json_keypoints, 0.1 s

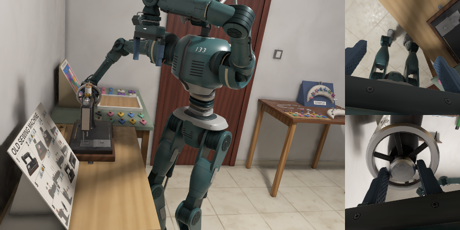R 295 -497 198, 57 82 0, -77 54 -33, 46. L 414 44 486, 0 0 -100, 0 -100 0, 110. Base. Camera 1144 810 641, -73 -61 -32, -67 73 13
{"right": {"points": [226.6, -595.1, 197.8, 320.9, -514.6, 208.8, 269.7, -478.8, 187.1]}, "left": {"points": [414.2, 44.1, 606.1, 414.3, -20.9, 486.1, 414.3, 109.1, 486.1]}, "base": [0.0, 0.0, 0.000]}

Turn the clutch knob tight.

{"right": {"points": [226.7, -595.0, 197.7, 313.7, -509.4, 205.7, 277.2, -483.8, 190.3]}, "left": {"points": [414.4, 44.3, 605.9, 414.4, -20.7, 485.9, 414.4, 109.3, 485.9]}, "base": [0.0, 0.1, 0.000]}
